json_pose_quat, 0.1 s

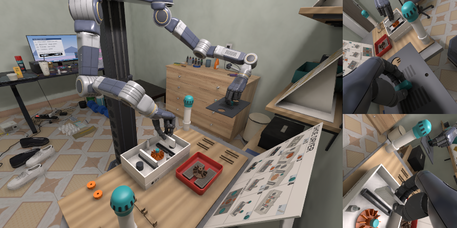R 479 -141 123, 31 2 -95, -3 100 1, 3, tips 14 36 124, 24 54 126, 5 54 126, -10 43 56, -22 41 51. L 541 296 162, 0 0 -100, 0 100 0, 9, tips 15 -35 124, 24 -59 125, 6 -59 125, -10 -41 59, -20 -38 54. Base. Camera 864 -536 529, -59 65 -48, 73 69 4
{"right": {"position": [0.479, -0.141, 0.123], "rotation": [0.159, -0.016, 0.987, 0.007], "gripper": 0.003, "thumb": [0.014, 0.036, 0.124], "index": [0.024, 0.054, 0.126], "middle": [0.005, 0.054, 0.126], "ring": [-0.010, 0.043, 0.056], "little": [-0.022, 0.041, 0.051]}, "left": {"position": [0.541, 0.296, 0.162], "rotation": [0.001, -0.002, 1.000, -0.001], "gripper": 0.009, "thumb": [0.015, -0.035, 0.124], "index": [0.024, -0.059, 0.125], "middle": [0.006, -0.059, 0.125], "ring": [-0.010, -0.041, 0.059], "little": [-0.020, -0.038, 0.054]}, "base": [0.000, 0.000, 0.000]}

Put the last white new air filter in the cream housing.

{"right": {"position": [0.480, -0.141, 0.122], "gripper": 0.000, "thumb": [0.016, 0.053, 0.118], "index": [0.022, 0.045, 0.123], "middle": [0.005, 0.045, 0.121], "ring": [-0.010, 0.042, 0.056], "little": [-0.021, 0.041, 0.051]}, "left": {"position": [0.541, 0.296, 0.163], "gripper": 0.000, "thumb": [0.017, -0.054, 0.118], "index": [0.022, -0.050, 0.122], "middle": [0.006, -0.049, 0.121], "ring": [-0.010, -0.041, 0.058]}}
